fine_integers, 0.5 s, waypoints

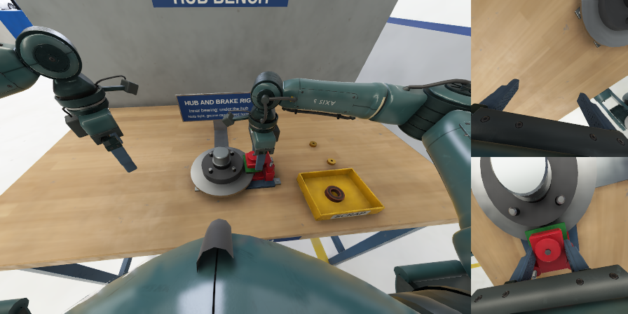R 431 -102 65, 1 0 -100, 100 0 1, 51. L 410 246 142, 0 0 -100, -81 -58 0, 110. Base. Head -5 46. Camera 109 -7 413, 69 -6 -72, -9 -100 0
43075,-10189,6473,22121,22171,67,5141,41015,24555,14185,27934,-14322,-47,10965,0,0,0,-885,8030

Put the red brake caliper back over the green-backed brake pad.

43082,-10192,6279,22132,22192,91,6641,41026,24549,14190,27932,-14321,-53,10965,1,-23,-3,-892,8027
